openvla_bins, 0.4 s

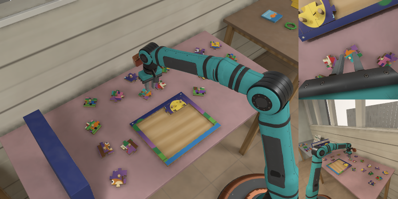R 5 -62 1416, 0 66 75, -85 40 -35, 26. Camera 1099, 0 -66 -76

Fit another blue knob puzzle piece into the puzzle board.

97 109 144 128 59 51 61
